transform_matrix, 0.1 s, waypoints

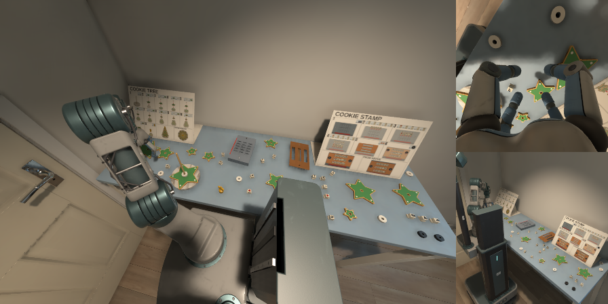R 480 -315 95, -1 0 -100, -1 -100 0, 65, tips 0 -41 158, 45 0 158, 0 43 158, -42 0 158. Base. Head -78 50. Camera -44 88 703, 13 -63 -77, -98 -21 0
matrix: 1.000 -0.005 -0.007 0.480 -0.005 -1.000 0.000 -0.315 -0.007 0.000 -1.000 0.095; gripper: 0.065; thumb: 0.000 -0.041 0.158; index: 0.045 0.000 0.158; middle: 0.000 0.043 0.158; ring: -0.042 0.000 0.158
base: 0.000 0.000 0.000
head: -1.360 0.872

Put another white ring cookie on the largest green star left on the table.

matrix: 0.989 0.146 -0.003 0.522 0.146 -0.989 0.000 -0.303 -0.003 -0.001 -1.000 0.094; gripper: 0.059; thumb: 0.000 -0.039 0.158; index: 0.040 0.000 0.158; middle: 0.000 0.038 0.157; ring: -0.038 0.000 0.157
